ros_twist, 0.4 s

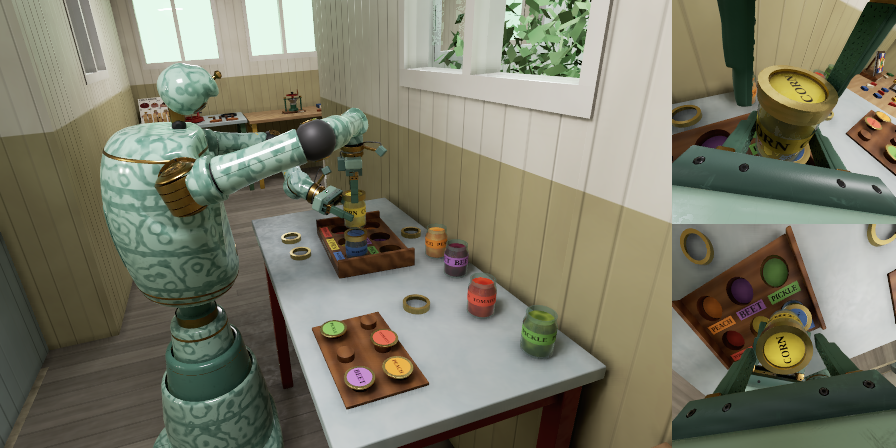R 520 -60 232, -1 2 -100, -28 -96 -2, 82. L 519 -60 170, 69 -64 -34, -68 -73 0, 66. Base. Camera 130 -1220 662, 25 88 -40, 95 -30 -6

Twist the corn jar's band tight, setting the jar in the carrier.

right_twist: {linear: {x: -0.001, y: -0.001, z: -0.001}, angular: {x: -0.01, y: -0.02, z: 0.08}}
right_gripper: {position: 0.063}
left_twist: {linear: {x: 0.000, y: 0.000, z: 0.000}, angular: {x: 0.00, y: 0.00, z: 0.00}}
left_gripper: {position: 0.055}
cmd_vel: {linear: {x: 0.000, y: 0.000}, angular: {z: 0.000}}
